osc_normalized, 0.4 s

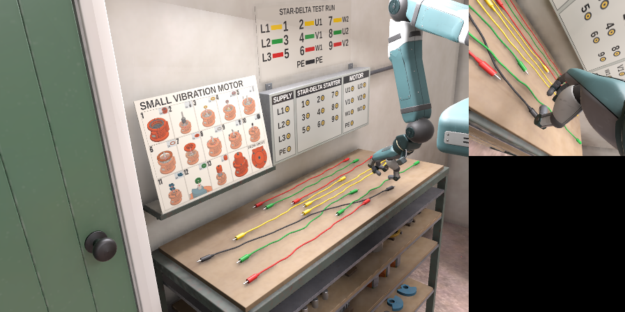R 411 -131 926, 4 -24 -97, 100 -7 6, 15, tips 17 26 107, 17 68 107, 6 44 74. Camera -183 1025 1472, 72 -61 -33, -66 -74 -9

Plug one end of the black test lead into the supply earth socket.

[-0.027, -0.102, -0.059, -0.013, 0.073, -0.005, 0.79, 0.003, 0.002, 0.000, -0.002, -0.006, -0.003, 0.000, 0.000, 0.007]
